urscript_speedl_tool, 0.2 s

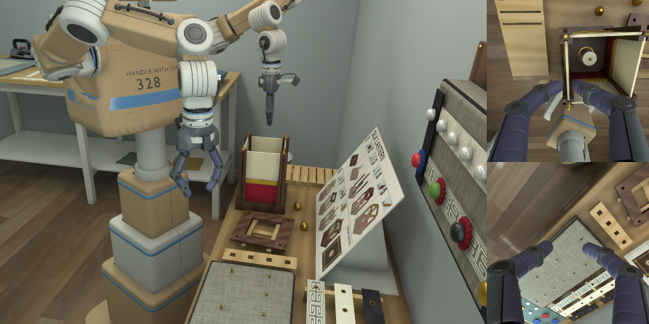R -82 417 732, -1 100 0, 84 0 55, 36, tips 0 -26 146, 0 26 146. L 97 410 1166, 4 100 -2, -14 -2 -99, 11, tips 0 14 145, 0 -13 146. Base. Camera 668, 1 43 90, 100 -3 0

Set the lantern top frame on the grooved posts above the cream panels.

speedl(in_tool([0.008, 0.001, -0.004, 0.00, 0.00, 0.00]), a=5) # right
rq_move(183) # right
set_thumb([0.000, 0.000, 0.000]) # right
set_index([0.000, 0.000, 0.000]) # right
speedl(in_tool([-0.004, -0.006, -0.002, 0.00, 0.00, 0.00]), a=5) # left
rq_move(233) # left
set_thumb([0.000, 0.000, 0.000]) # left
set_index([0.000, 0.000, 0.000]) # left
set_base([0.012, -0.005, 0.00])
